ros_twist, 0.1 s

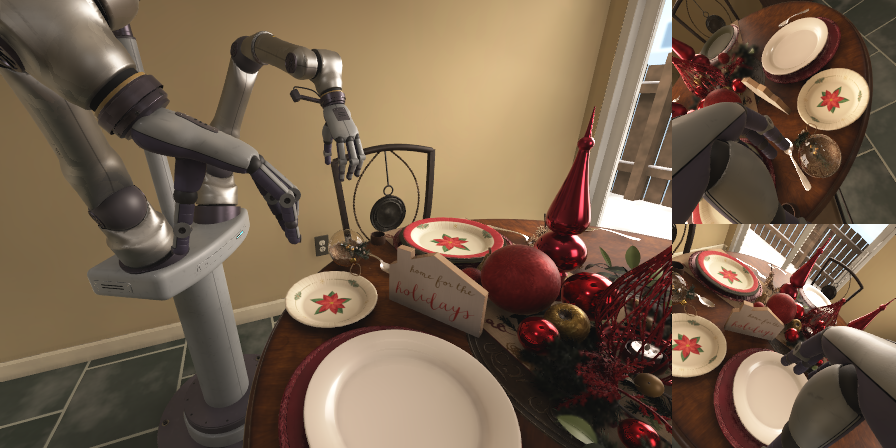R 466 -472 286, 1 0 -100, 88 48 0, 106, tips 16 -12 136, 28 115 137, 5 116 138, -18 116 134. L 488 18 253, -14 19 -97, -61 76 23, 82, tips 17 -2 137, 27 -101 138, 5 -101 138, -16 -102 134. Camera 661 -787 439, -20 90 -39, 98 20 -6

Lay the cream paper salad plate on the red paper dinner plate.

right_twist: {linear: {x: -0.133, y: -0.225, z: 0.039}, angular: {x: -0.01, y: -0.01, z: 0.62}}
right_gripper: {position: 0.106}
right_thumb: {thumb_x: 0.000, thumb_y: 0.000, thumb_z: 0.000}
right_index: {index_x: 0.000, index_y: 0.000, index_z: 0.000}
right_middle: {middle_x: 0.000, middle_y: 0.000, middle_z: 0.000}
right_ring: {ring_x: 0.000, ring_y: 0.000, ring_z: 0.000}
left_twist: {linear: {x: -0.050, y: -0.166, z: -0.113}, angular: {x: 0.30, y: 0.14, z: -1.09}}
left_gripper: {position: 0.072}
left_thumb: {thumb_x: 0.002, thumb_y: 0.042, thumb_z: -0.001}
left_index: {index_x: 0.007, index_y: -0.022, index_z: 0.002}
left_middle: {middle_x: 0.000, middle_y: -0.020, middle_z: 0.000}
left_ring: {ring_x: 0.001, ring_y: 0.012, ring_z: 0.000}
